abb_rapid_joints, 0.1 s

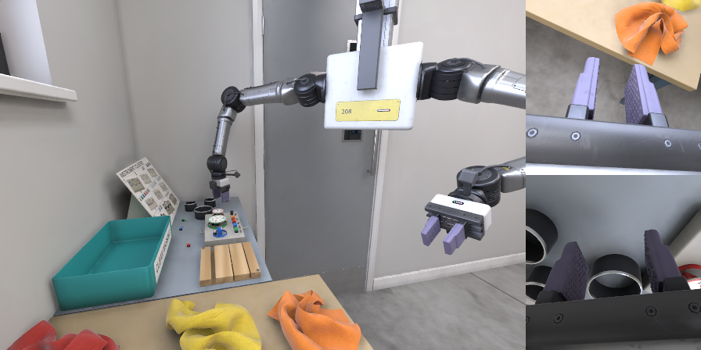R joints 37 92 -101 96 82 -32 23, 169 -620 927, -11 -1 -99, 24 97 -4, 58. L joints 58 59 -101 118 -16 -35 89, 481 205 1055, 75 -43 -50, -50 -87 0, 29. Torso joints 554. Base. Camera 1034 122 1292, -84 -49 -22, -50 87 -1
T_ROB_R: MoveAbsJ [36.8,92.0,-101.2,96.0,81.6,-32.1,22.7], vmax, fine, tool0;
T_ROB_R: g_MoveTo 57.6;
T_ROB_L: MoveAbsJ [57.7,59.2,-100.7,118.3,-16.3,-34.9,88.9], vmax, fine, tool0;
T_ROB_L: g_MoveTo 28.7;
Set_torso [553.8];
Set_base [0.0,0.0,0.0];

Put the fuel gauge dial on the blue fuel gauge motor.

T_ROB_R: MoveAbsJ [34.8,92.5,-101.9,94.2,84.8,-30.4,43.9], vmax, fine, tool0;
